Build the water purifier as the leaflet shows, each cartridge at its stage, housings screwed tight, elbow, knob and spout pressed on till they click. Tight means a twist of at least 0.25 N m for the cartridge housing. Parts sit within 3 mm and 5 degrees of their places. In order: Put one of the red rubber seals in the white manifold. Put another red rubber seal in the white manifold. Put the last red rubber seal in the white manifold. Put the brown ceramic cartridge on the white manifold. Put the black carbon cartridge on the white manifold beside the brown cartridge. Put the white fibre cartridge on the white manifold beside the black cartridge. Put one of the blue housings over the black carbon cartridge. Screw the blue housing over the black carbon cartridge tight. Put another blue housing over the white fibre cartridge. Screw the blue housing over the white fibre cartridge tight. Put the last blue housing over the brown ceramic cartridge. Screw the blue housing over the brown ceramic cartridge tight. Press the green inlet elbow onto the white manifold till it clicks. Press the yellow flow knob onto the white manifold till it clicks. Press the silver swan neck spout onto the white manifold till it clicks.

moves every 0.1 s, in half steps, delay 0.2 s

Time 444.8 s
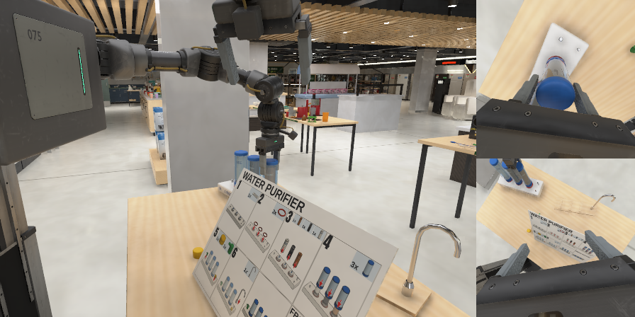C515 R512501372522586546590500457110e475463290 L529581505500600500439500420066e475486521

L499500502500374500500e498512503
L500500500500378500500
L500500497500376500500e501498498
L498500499499376502500
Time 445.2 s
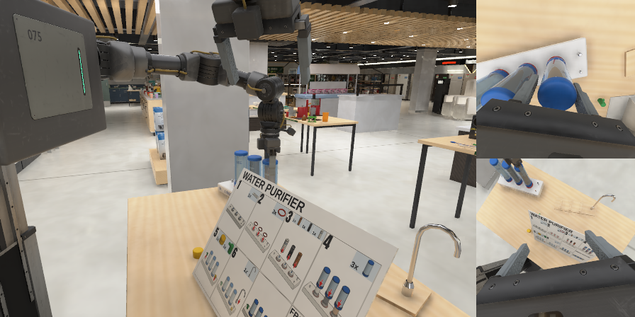C515 R512501373522586545590500457110e475463290 L529581505500600500523500403066e474490522

L500498500498378499500e499492502
L499500502500376500500e500496500
L500498500500374500500e503498500
L498500499499374502500e501500498
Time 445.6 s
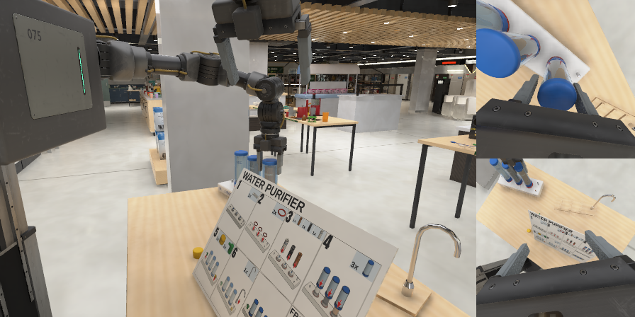C515 R512501372522586545590500457110e475463290 L529581505501600500589499454066e474490522

L501498498500376500500
L501498498500376500500e501500498
L499502502500376500500e500502500
L500500500498376499500e500496503
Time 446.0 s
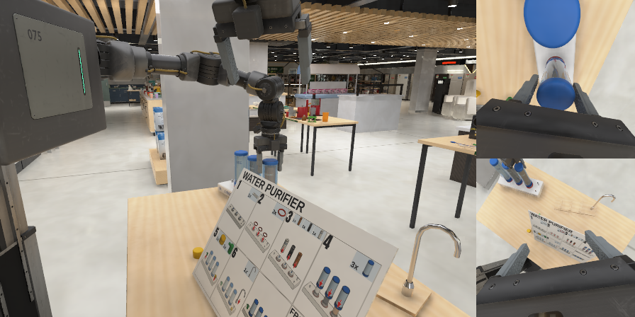C515 R512501372522586545590500457110e475463290 L529581505500600500592500540066e474490522

L500500500500376500500e498498499
L498500499499376502500e500498497
L500498500497378500500e502498501
L500500500498376499500
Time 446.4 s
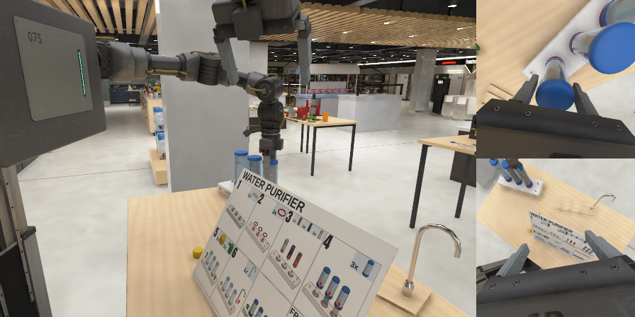C515 R512501372522586545590500457110e475464290 L529581505500600500529500596066e474490522

L497502500500384500500e500510503
L500498500500418500500
L500498500500458500486
L498500499500486500500
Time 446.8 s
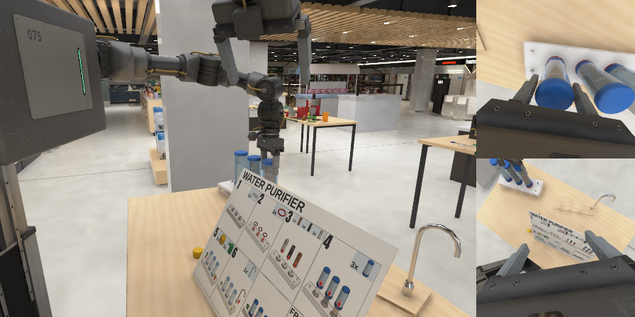C515 R512501372522586545590500457110e475463290 L529581505501600500449500586066e474491522

L500500500500502500500
L498500503500544500500
L499500502500588500500
L499500502500614500493
